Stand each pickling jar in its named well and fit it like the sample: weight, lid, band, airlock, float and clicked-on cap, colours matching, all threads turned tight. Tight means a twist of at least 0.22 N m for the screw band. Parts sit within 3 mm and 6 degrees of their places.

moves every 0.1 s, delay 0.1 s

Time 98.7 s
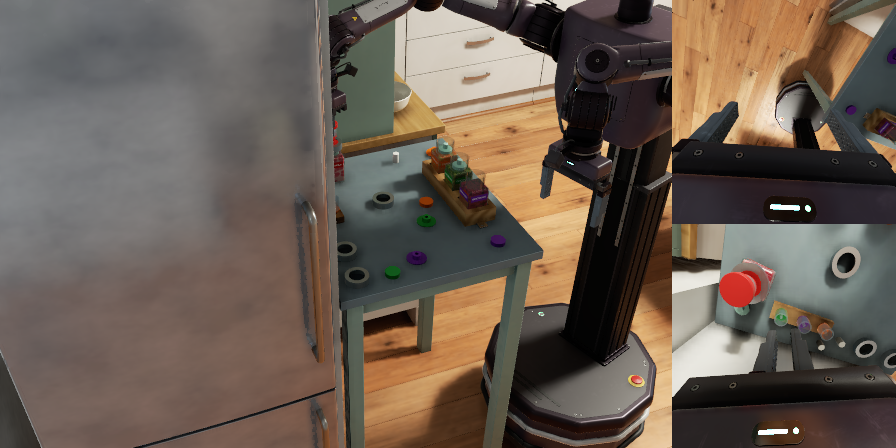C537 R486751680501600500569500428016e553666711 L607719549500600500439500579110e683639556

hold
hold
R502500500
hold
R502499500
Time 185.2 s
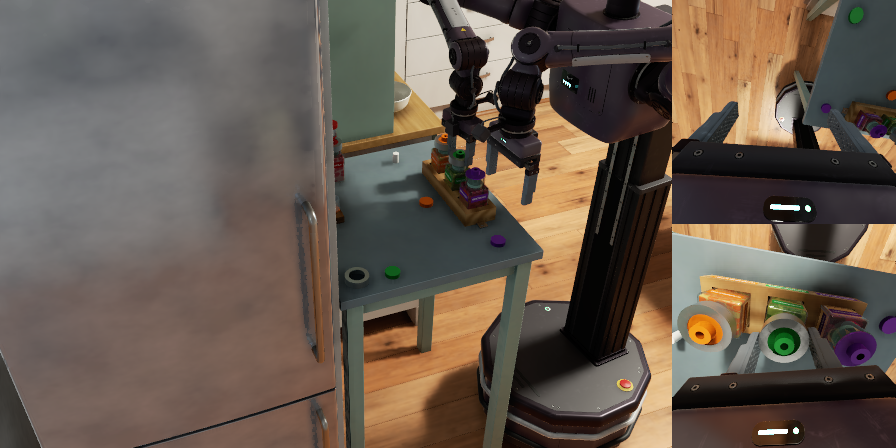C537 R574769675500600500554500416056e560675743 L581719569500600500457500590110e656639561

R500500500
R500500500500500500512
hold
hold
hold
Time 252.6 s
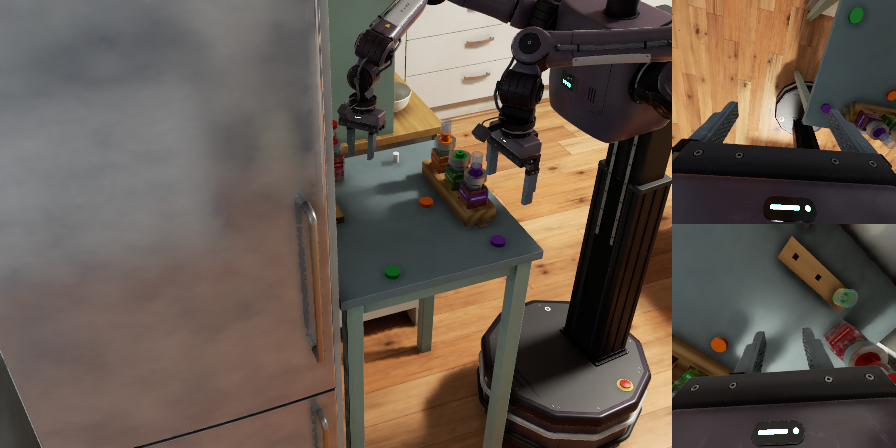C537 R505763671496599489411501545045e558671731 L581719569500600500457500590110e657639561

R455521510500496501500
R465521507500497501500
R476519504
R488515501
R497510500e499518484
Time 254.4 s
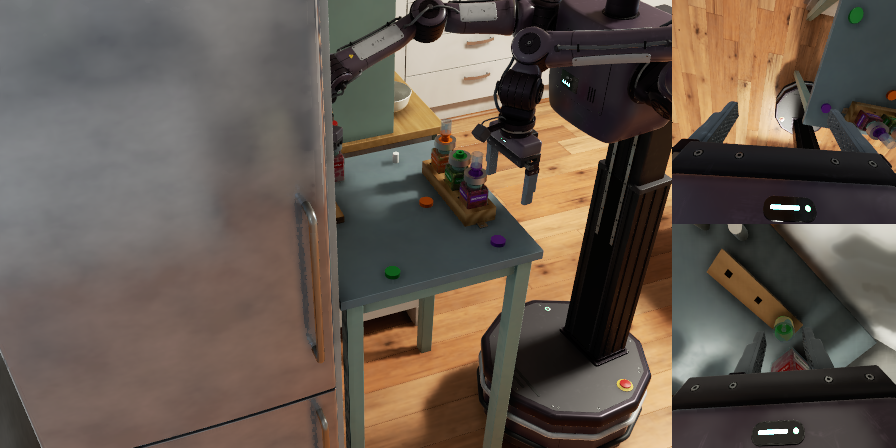C537 R481778677495599489408500539045e553687711 L581719569500600500457500590110e657639561

R503507501
R503514501
R503517501
R503516501
R503512501
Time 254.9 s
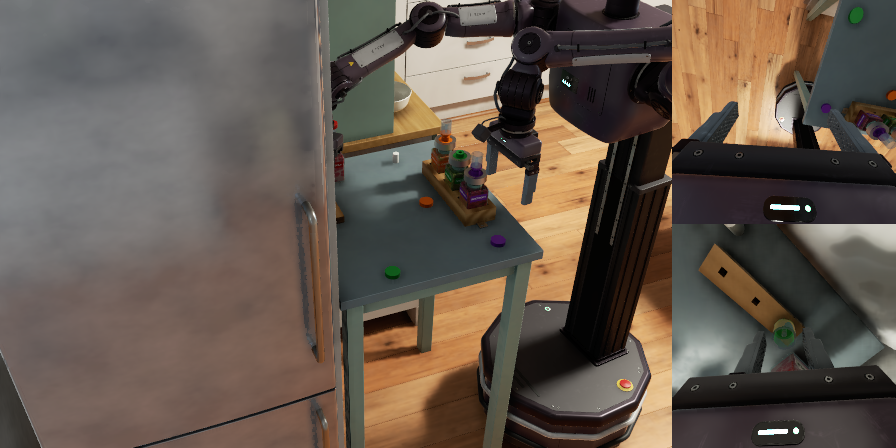C537 R481784677496599489408500539045e553690710 L581719569500600500457500590110e657639561

R503507501
hold
hold
hold
R502499500500500500460
R502499500500500500460
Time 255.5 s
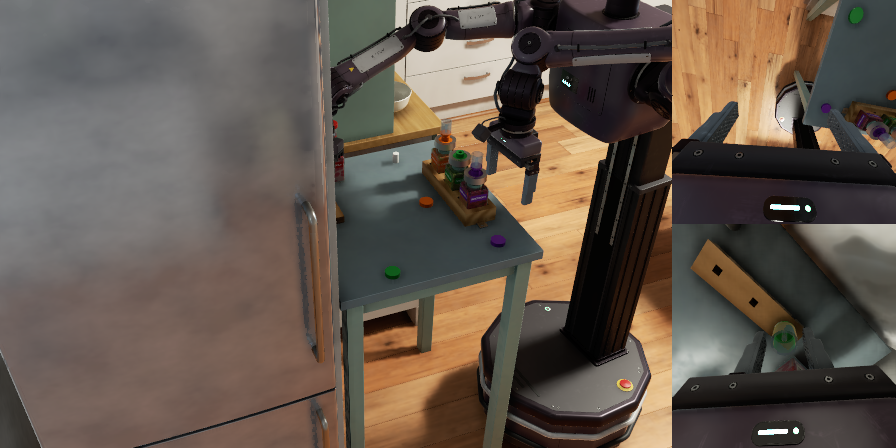C537 R482787677495599489408500539045e553692710 L581719569500600500457500590110e657639561

R503499500500500500460
R503499501
hold
R503499501500500500462
hold
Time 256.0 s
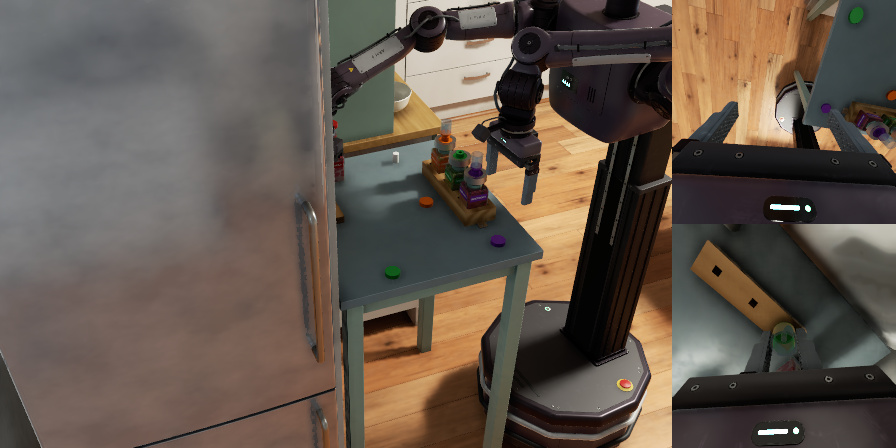C537 R481787677496599489408500539029e553692709 L581719569500600500457500590110e657639561

hold
R503497501
R503488501
R504478500500499500500
R507467500500496500500
R513461501500493500500
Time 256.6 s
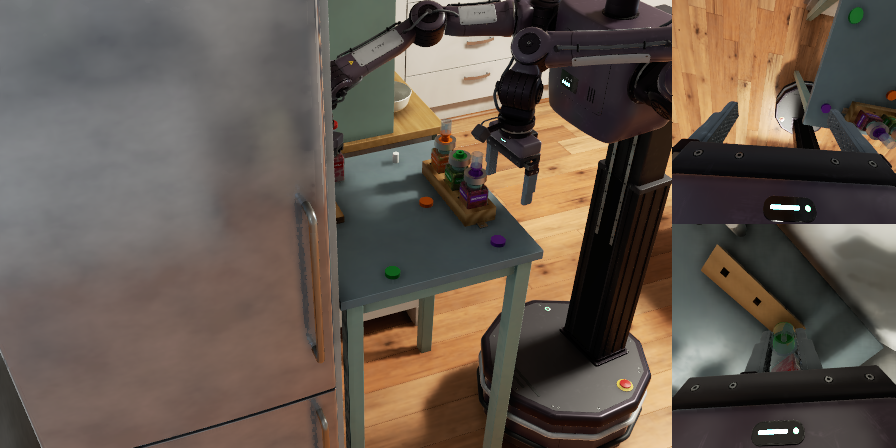C537 R482780677496599489407500537028e553689711 L581719569500600500457500590110e657639561

R524461501500491500500
R535466501500488500500
R545472500500484499500
R553478499500482499500
R558484499500479499500
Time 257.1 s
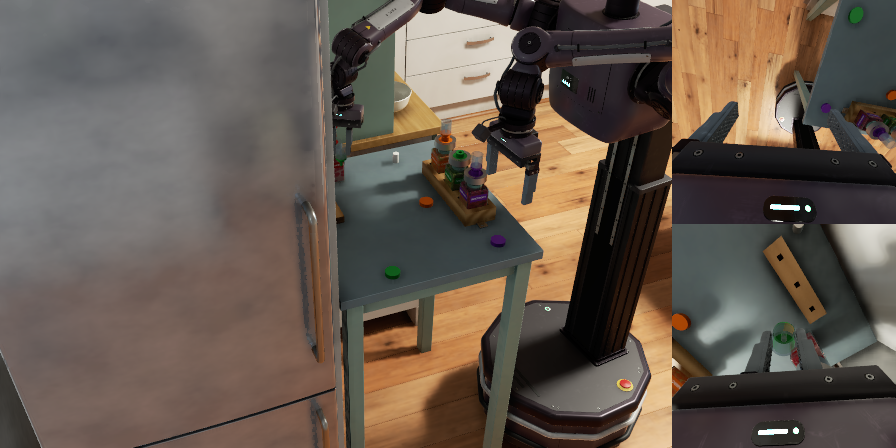C537 R499762677498599488401500515028e556675728 L581719569500600500457500590110e657639561

R561489499500477499500
R561490498500477499500
R561490498500477499500
R561491499500478499500
R561491499500478499500e509495514
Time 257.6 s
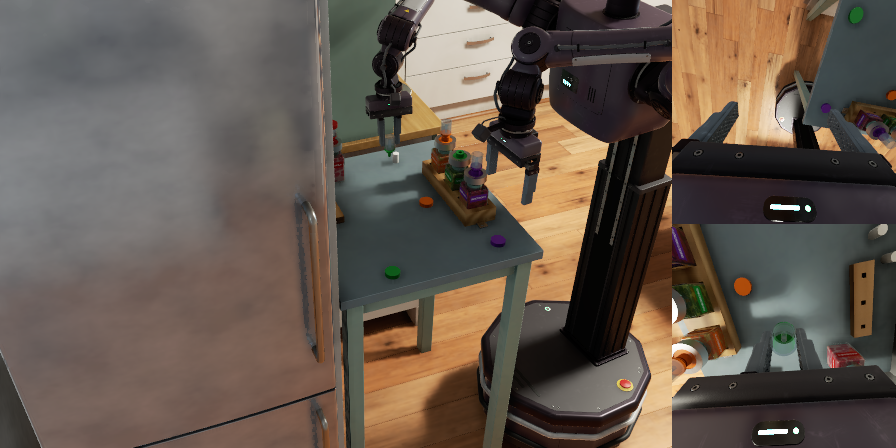C537 R531756676503599489404500473028e563670746 L581719569500600500457500590110e657639561

R561490499500480499500e508494510
R561490499501482499500e506495509
R561491499501485499500e504497505
R559493498500488499500e503496502
R545497499500493499500
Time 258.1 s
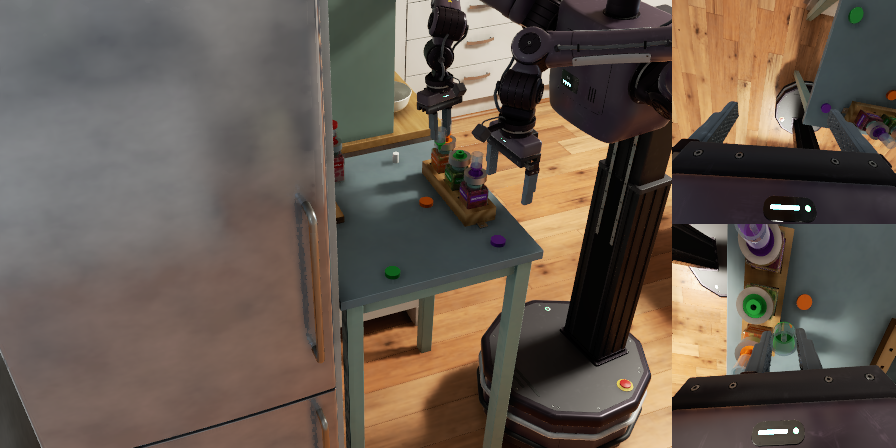C537 R563751675506599491418500443028e568668753 L581719569500600500457500590110e657639561

R528500500
R514501499
R505502499
R502501500500500500500
R502500500
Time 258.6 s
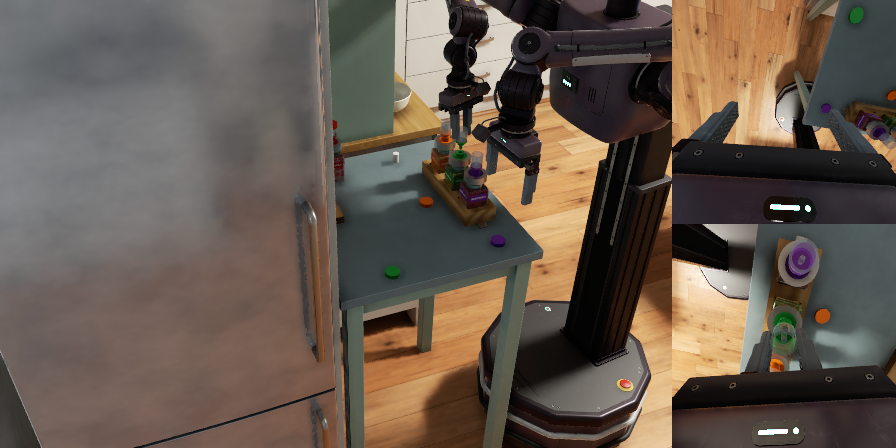C537 R573751675508599491420501440028e569668753 L581719569500600500457500590110e656639561

hold
hold
hold
hold
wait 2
R500500500
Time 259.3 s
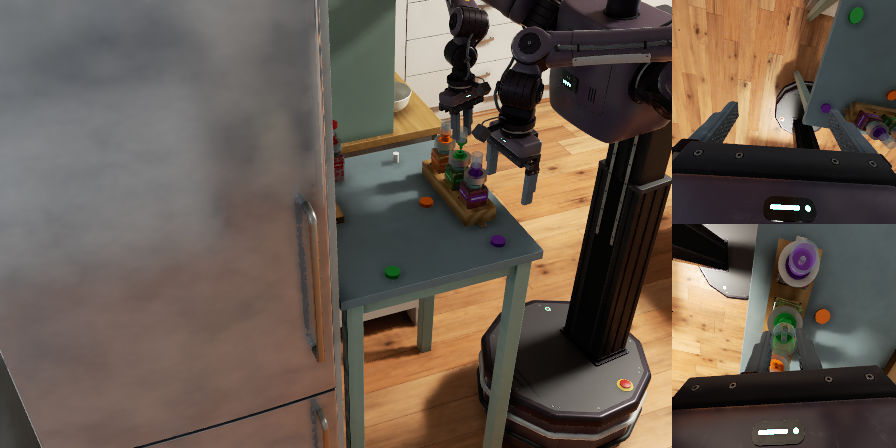C537 R574751675507599491420500440028e568668753 L581719569500600500457500590110e656639561

hold
hold
hold
R501502500
R501504500
R501504500
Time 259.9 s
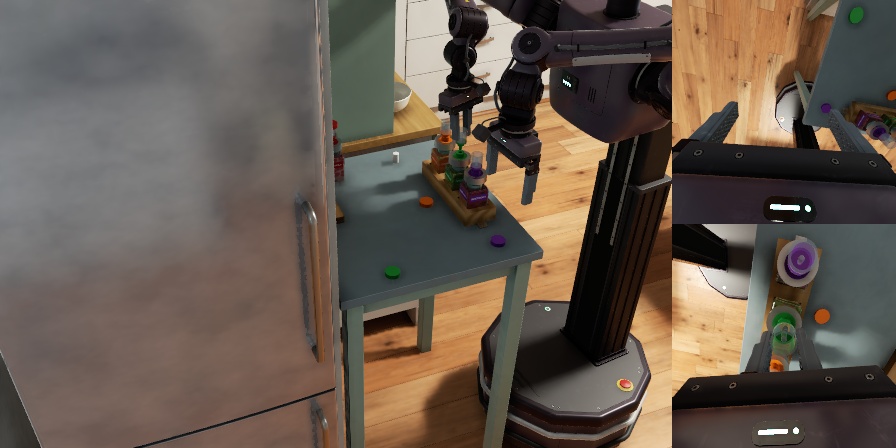C537 R573752675507599491420500440028e568668753 L581719569500600500457500590110e656639561

R501504501
R502504501
R502504500
R501503500
R501502500
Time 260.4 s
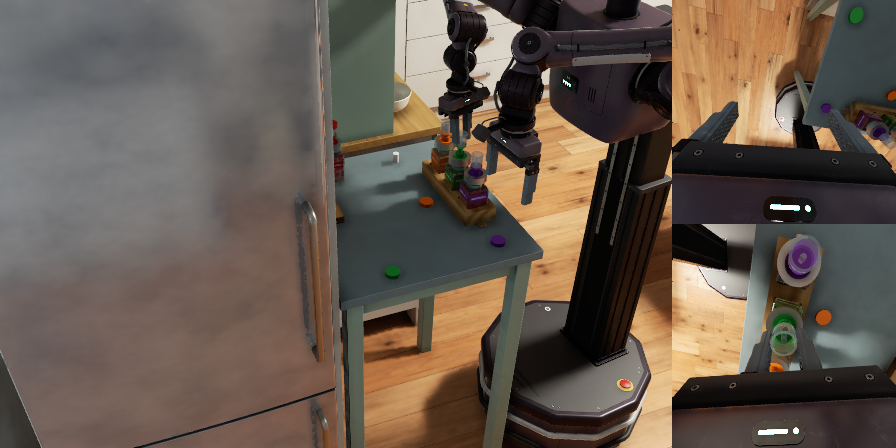C537 R574755675507599491420500440028e568669753 L581719569500600500457500590110e656639561

hold
hold
hold
R501502501
R501505501
R501508500
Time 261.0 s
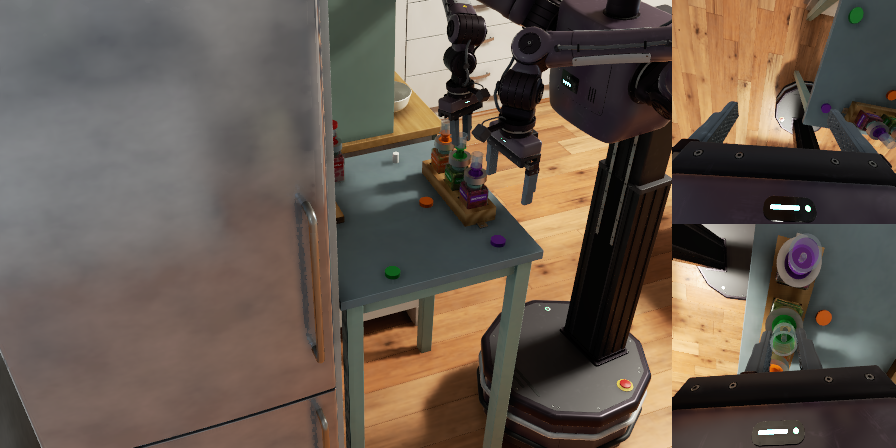C537 R573755675507599491420500440028e567669753 L581719569500600500457500590110e656639561

R501508500
R501510500
R501513500
R501514500
R501514501
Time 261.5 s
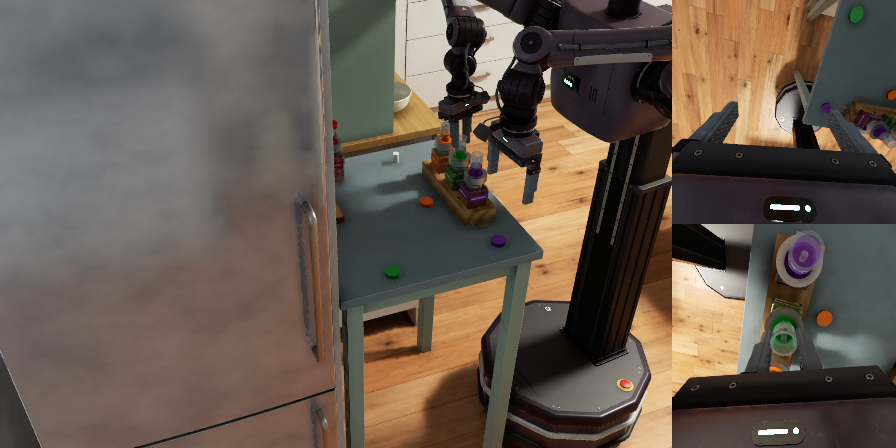C537 R573757675507599491420500440028e567670752 L582719569500600500457500590110e656639561

hold
hold
R501511501
R501507501
R501502501
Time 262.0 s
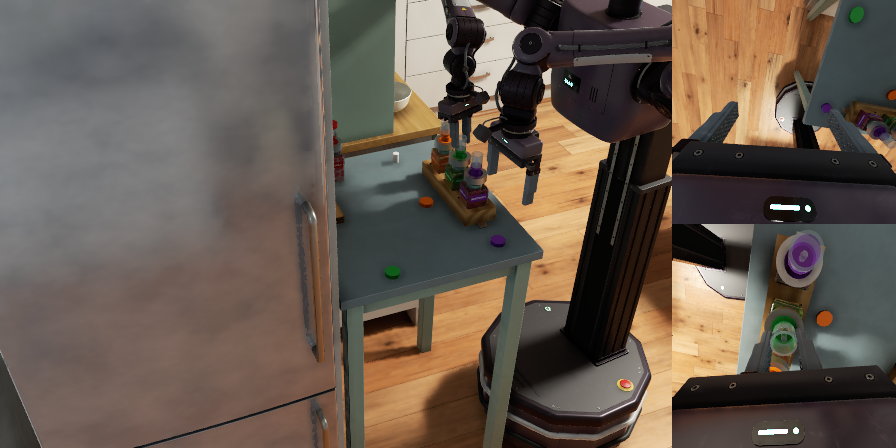C537 R573757675507599491420500440028e567670752 L582719569500600500457500590110e656639561

R501498501
R502494501
R502492500
R502493500
hold
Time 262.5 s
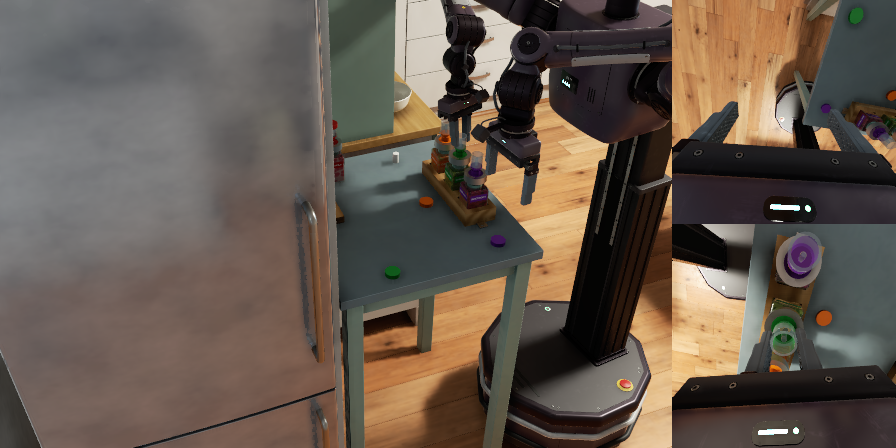C537 R573756674507599491420500440028e567670753 L581719569500600500457500590110e656639561

hold
hold
R501501500
R501503501
R501503501
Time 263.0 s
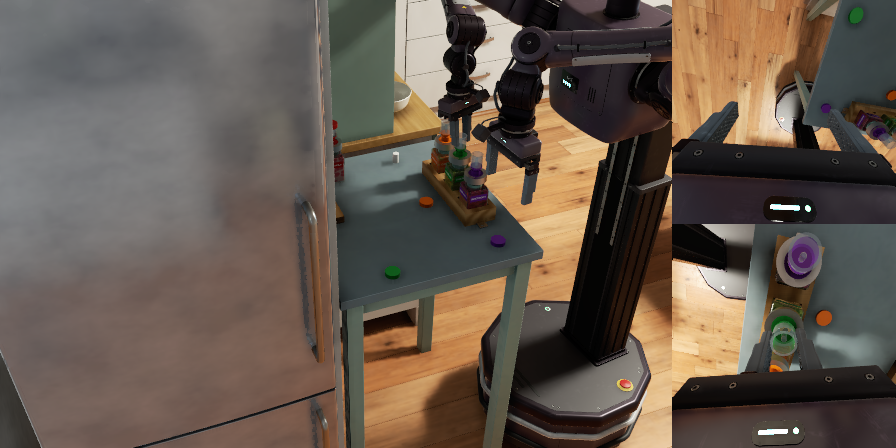C537 R573756675507599491420500440028e567670752 L581719569500600500457500590110e657639561

R502501500
R502501500
hold
hold
R501500500500500500514
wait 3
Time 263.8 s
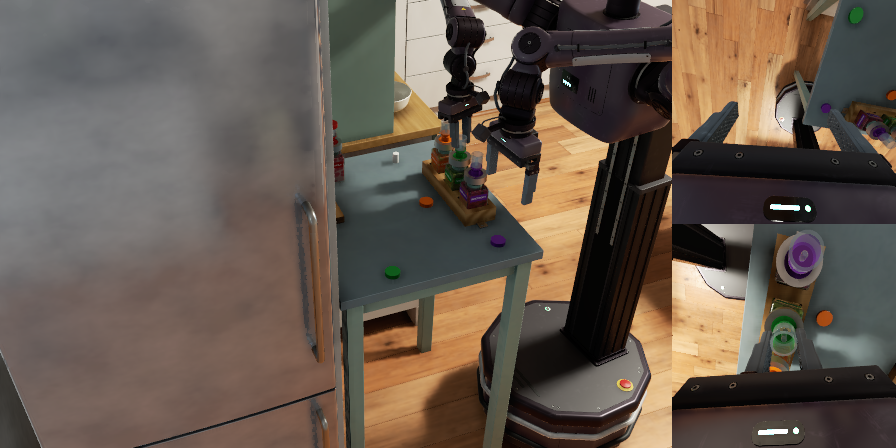C537 R573757675507599491420500440028e567670752 L581719569500600500457500590110e656639561

hold
hold
hold
hold
R502488501e503491500
R501478501e505489502
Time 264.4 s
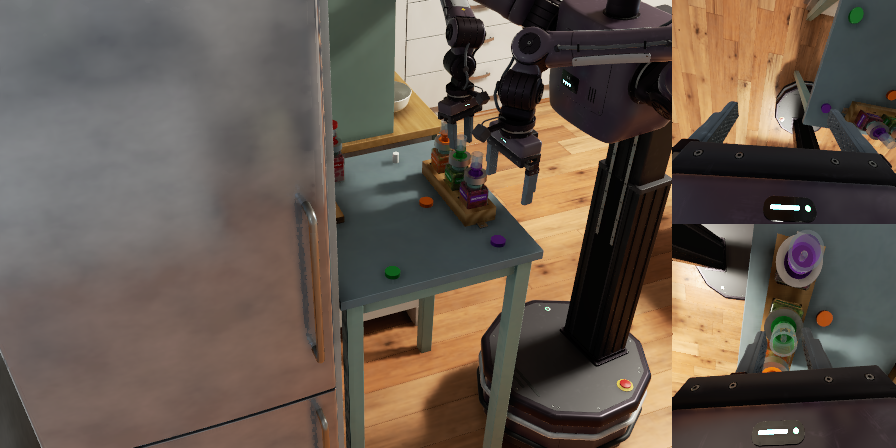C537 R573757674507599491420500440042e567671752 L581719569500600500457500590110e656639561

R499475502500503500500
R496478503501507500500
R492486505501509500500e505492503
R486495507501511501500e505493504
R477506511501519501500e504502507
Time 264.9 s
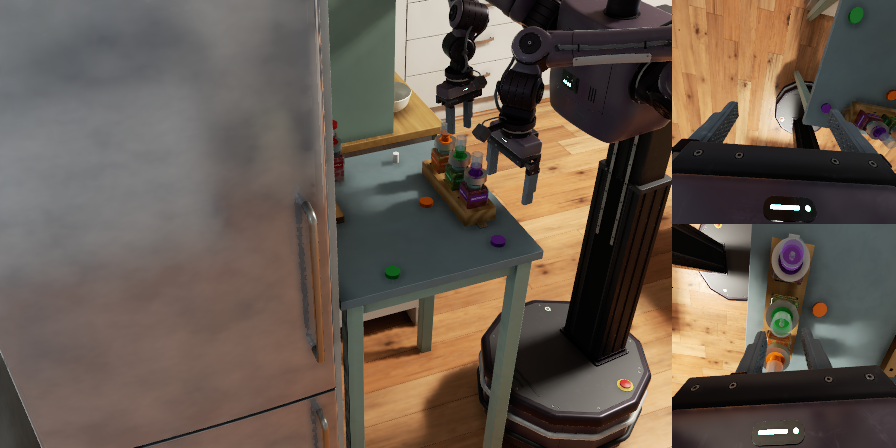C537 R571747676506599491415501447042e570666755 L582719569500600500457500590110e656639561

R469515516501529501500e503510509
R467522519502536501500
R468525519502541500500
R471526521503543500500
R474525522503544500500
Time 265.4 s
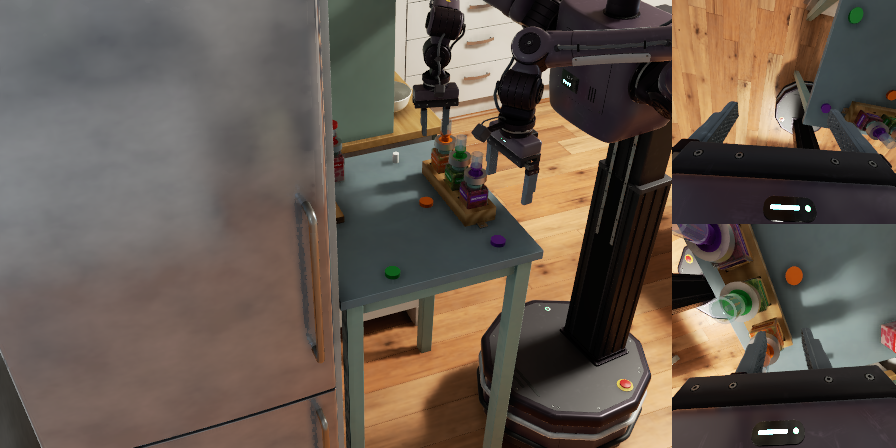C537 R555756684501600492400501501042e572671760 L581719569500600500457500590110e656639561

R478524524502544500500
R481524527502544500500
R483525530502544499500
R484526532502543499500
R485528536502540499500
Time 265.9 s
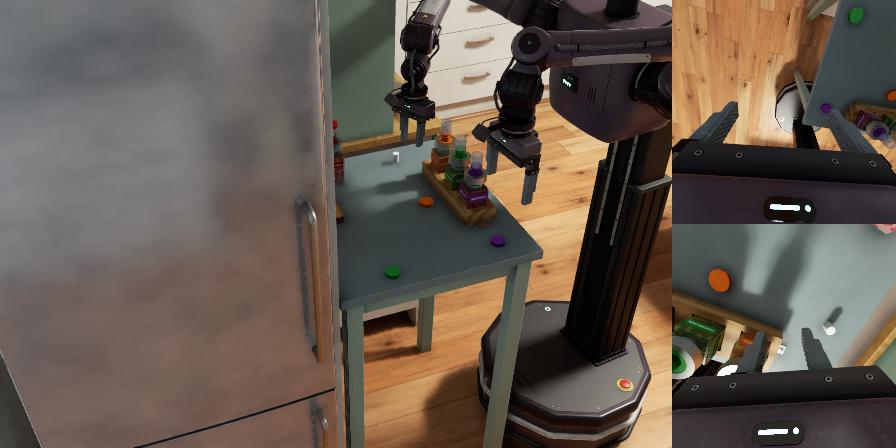C537 R543770698498600497434501575042e574679764 L581719569500600500457500590110e657639561

R486529538501537498500
R489527534500527499500
R492522527500515500500
R496514516501507500500
R499507506
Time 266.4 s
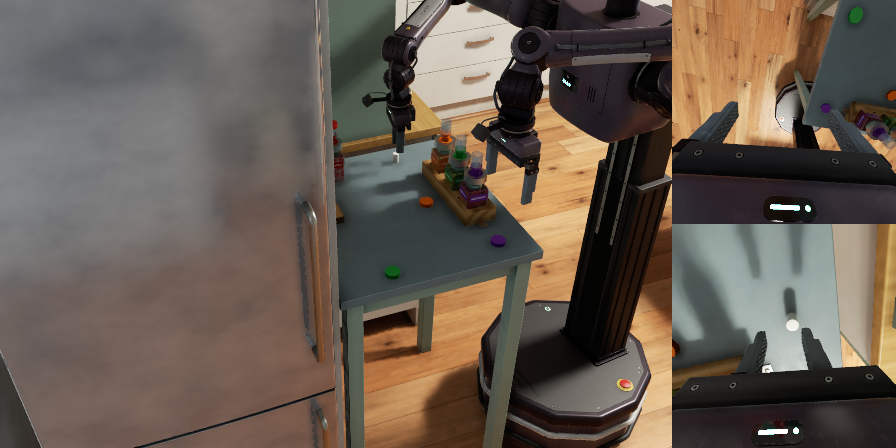C537 R536784715500600499484501599042e578686770 L581719569500600500457500590110e656639561

R500503500
hold
R501499500
hold
hold
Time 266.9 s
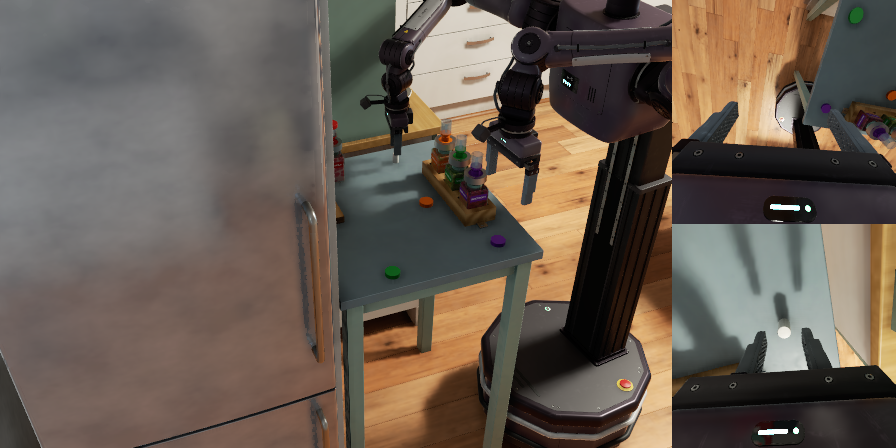C537 R534787718500600500487500599042e578686769 L581719569500600500457500590110e656639561

hold
hold
hold
R502499499
hold
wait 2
